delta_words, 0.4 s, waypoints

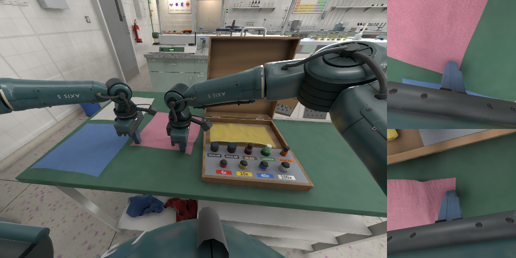R -40 368 322, 0 100 1, -8 1 -100, 0. L -223 368 366, -1 100 0, -8 0 -100, 0. Base. Head 6 40. Camera 1181, 0 64 77, 100 0 0

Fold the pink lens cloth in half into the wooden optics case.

R up 5 away 1 tipaway 0 L left 1 up 5 near 2 tipaway 0 open 1
